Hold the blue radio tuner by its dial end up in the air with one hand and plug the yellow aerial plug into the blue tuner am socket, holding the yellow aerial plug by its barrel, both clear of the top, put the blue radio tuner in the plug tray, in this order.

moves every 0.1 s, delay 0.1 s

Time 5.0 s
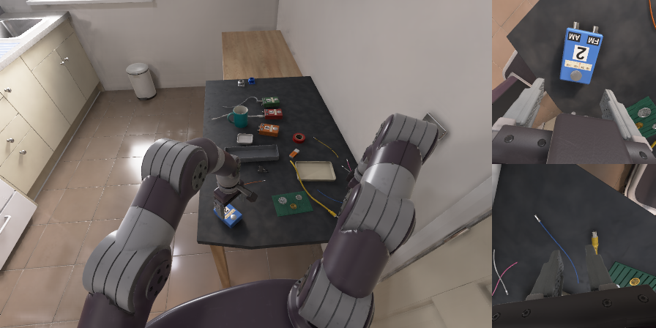C551 R593691364500600500427500431034e569581324 L481688353500600500569500573084e465580307

L499498499
hold
R499498499 L499499499
hold
L500507499
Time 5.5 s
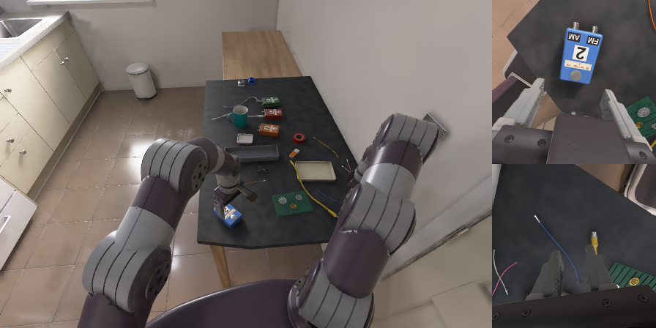C551 R593691363500600500427500431034e569580324 L481687353500600500569500573084e465580307

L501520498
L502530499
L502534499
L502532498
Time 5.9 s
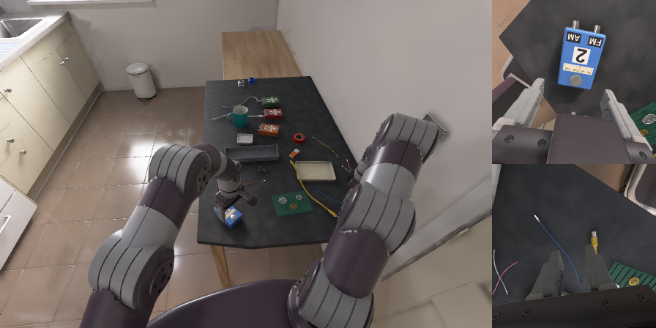C551 R593691363500600500427500431034e569580324 L482695353500600499569501573084e467586310

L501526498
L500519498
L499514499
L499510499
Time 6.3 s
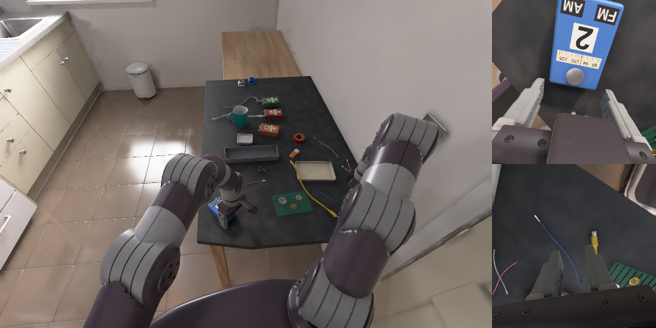C551 R593691363500600500427500431034e569580324 L483707353500600499569501573084e468596313

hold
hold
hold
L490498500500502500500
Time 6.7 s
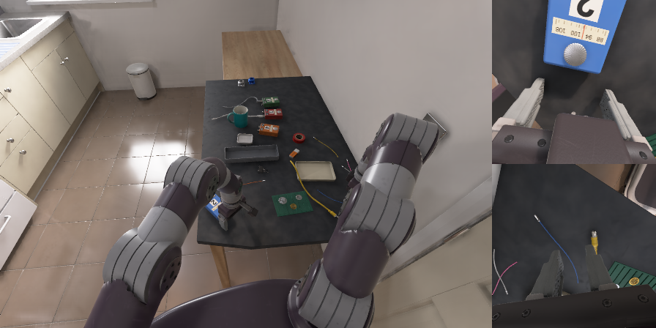C551 R593691363500600500427500431034e569580324 L482710353500600500569500573084e468598313

L481497503500503500500
L477498511
L477500518
L481501517
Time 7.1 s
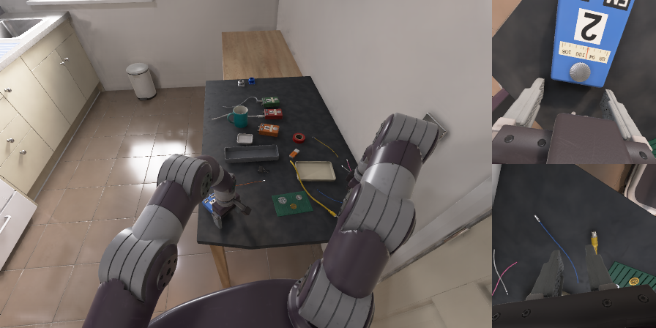C551 R592691363500600500427500431034e569580324 L476710355500600500571500571084e464598315

L486500513
L493500506
L497499501
hold
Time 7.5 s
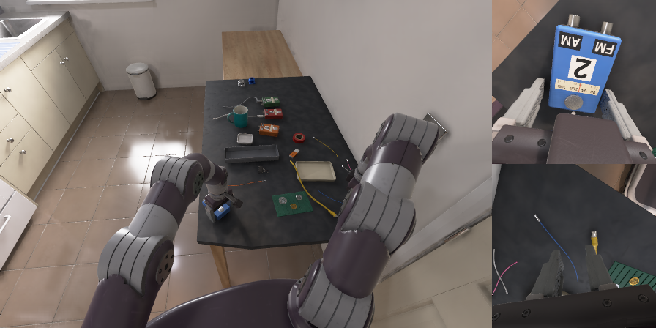C551 R593691363500600500427500431034e569580324 L470710361500600499571501571084e460601317

hold
L500499499501500500460
L500499499500500500460
L499499499500500500460
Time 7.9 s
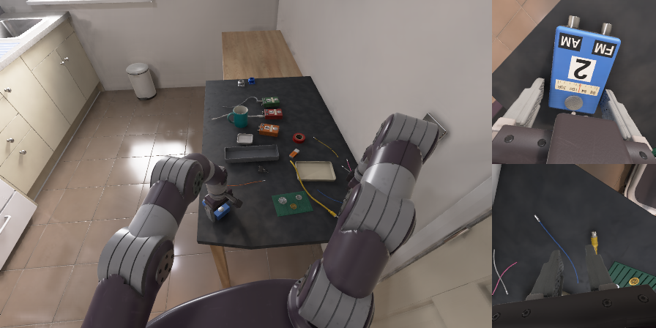C551 R593691363500600500427500431034e569580324 L470710361500600500571500571076e460601317

L499499499500500500490
R498500498 L499497499500500500490
R490509496 L500488499500500500490
R482518494 L500477499
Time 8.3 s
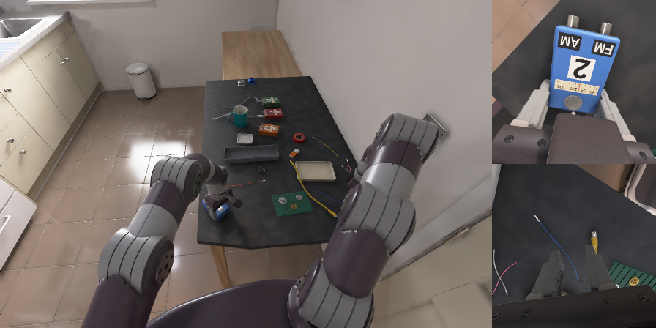C551 R592691363500600500427500431034e569580324 L470710361499600500571501571064e460601317

R478523493500501500500 L499466498
R477525493 L498457496
R482524494501501500500 L497453491
R489521496 L497455486
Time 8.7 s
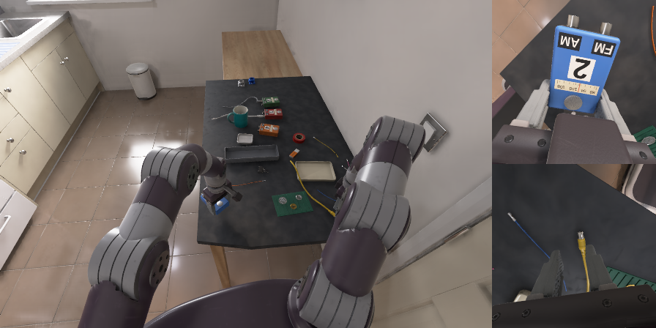C551 R584701361500600499427499432034e567585328 L470696361500600500571500571064e459589313

R494517497 L496462484
R498512498 L496470484
R500506499 L497483490
hold
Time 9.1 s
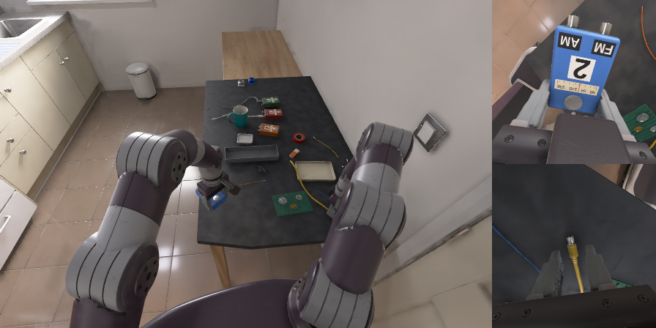C551 R581709360500600500426500433034e567590330 L468680355500600500571500571064e457575306

hold
hold
R498504499500500500494
R498510499500501500500
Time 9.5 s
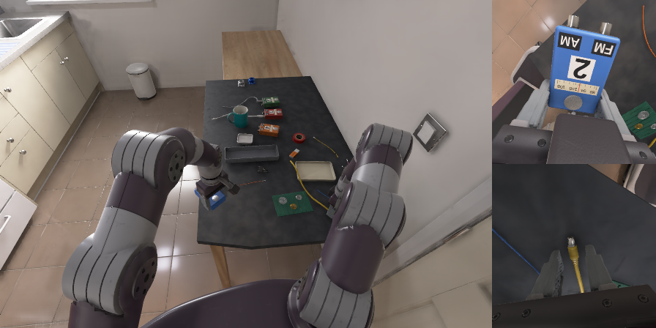C551 R581710360500600500426500433034e567591330 L468679354499600500571501571064e457574305

R498509499
R499506499
hold
hold
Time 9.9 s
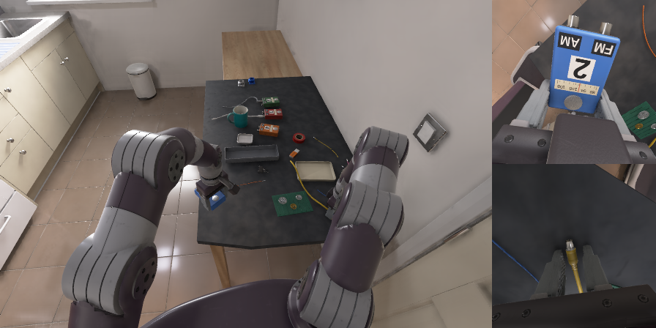C551 R581714360500600500426500433028e567594331 L468679354499600500571501571064e457574306

hold
R500500499
R500498499 L500498499
hold
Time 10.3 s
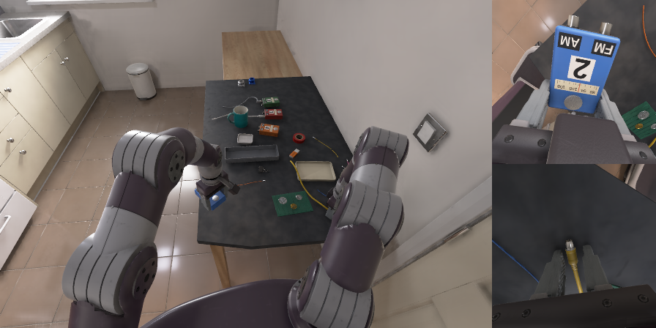C551 R581714360500600500426500433028e567594331 L468679354499600500571501571064e457574306

R499498499
R499498498500500500472
hold
hold
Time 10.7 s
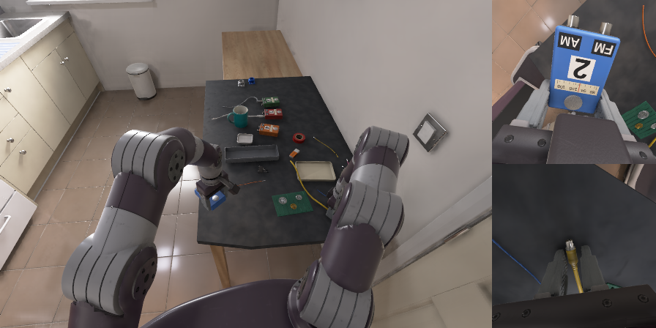C551 R581713360500600500426500433012e567594331 L468679354499600500571501571064e457574305

hold
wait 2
R499486499
R499471499
R499459499
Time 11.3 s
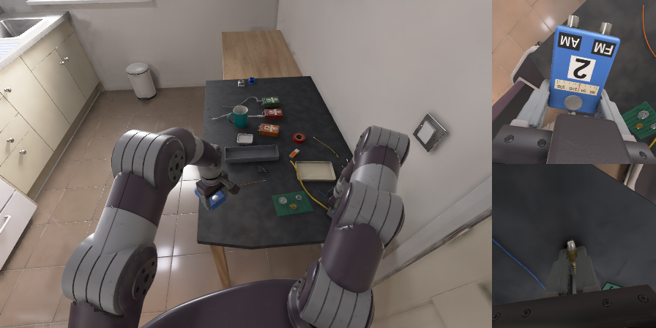C551 R581711360500600500426500433011e566592330 L468679354499600499571501571064e457574305

R499451499
R500445499
R500444499499500500500
R500445498
